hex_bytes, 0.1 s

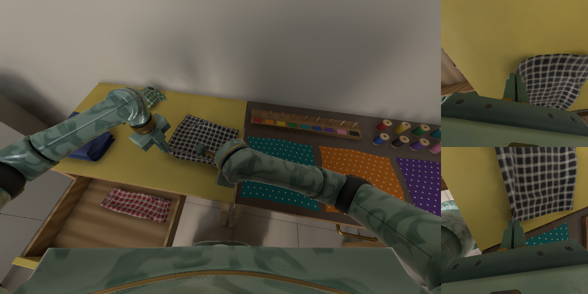R 13 496 228, -10 93 35, 23 -32 92, 2. L -197 498 305, 17 99 -3, 57 -8 82, 2. Base. Head 0 58. Camera 1305, 0 85 53, 100 0 0

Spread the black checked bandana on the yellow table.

7F87A28297D98087FDFFF7EC7C283B8168087D3FFD800800800800800
